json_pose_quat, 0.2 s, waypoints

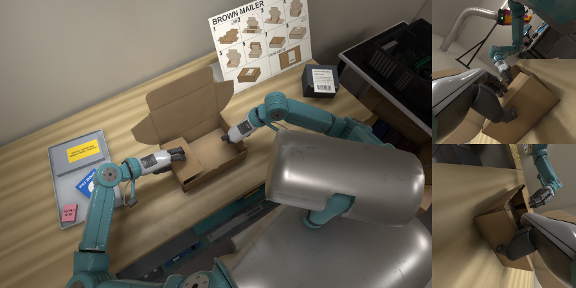R 500 -100 32, 42 0 -91, -1 100 -1, 3, tips 14 37 124, 17 55 124, 3 55 123. L 499 126 79, 11 -50 -86, 9 87 -49, 45, tips 15 -18 125, 21 -78 125, 4 -76 125. Base. Camera 81 219 913, 42 -25 -87, -53 -85 -1
{"right": {"position": [0.500, -0.100, 0.032], "rotation": [0.215, -0.007, 0.977, -0.003], "gripper": 0.003, "thumb": [0.014, 0.037, 0.124], "index": [0.017, 0.055, 0.124], "middle": [0.003, 0.055, 0.123]}, "left": {"position": [0.499, 0.126, 0.079], "rotation": [0.065, 0.029, 0.964, -0.256], "gripper": 0.045, "thumb": [0.015, -0.018, 0.125], "index": [0.021, -0.078, 0.125], "middle": [0.004, -0.076, 0.125]}, "base": [0.000, 0.000, 0.000]}

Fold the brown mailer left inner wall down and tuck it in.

{"right": {"position": [0.500, -0.098, 0.031], "rotation": [0.215, -0.006, 0.977, 0.000], "gripper": 0.000, "thumb": [0.020, 0.072, 0.106], "index": [0.020, 0.038, 0.116], "middle": [0.006, 0.037, 0.111]}, "left": {"position": [0.500, 0.122, 0.071], "rotation": [0.065, 0.021, 0.981, -0.183], "thumb": [0.015, -0.017, 0.125], "index": [0.021, -0.077, 0.125], "middle": [0.005, -0.076, 0.125]}}
